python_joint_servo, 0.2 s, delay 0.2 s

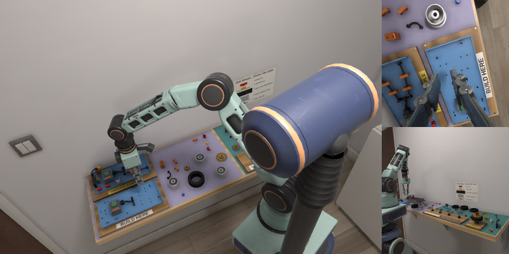R joints -1 38 37 89 -24 61 -23, 517 243 120, 0 2 -100, -92 40 1, 24. Torso joints 356. Base. Camera -161 460 1005, 57 -43 -70, -68 -72 -11
arm.servo_j([-0.016, 0.662, 0.644, 1.545, -0.418, 1.065, -0.403])
arm.gripper.move(0.024)
torso.move(0.356)
base.move(0.000, 0.000, 0.000)

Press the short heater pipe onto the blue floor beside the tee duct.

arm.servo_j([0.270, 0.497, 0.665, 1.806, -0.341, 0.946, -0.504])
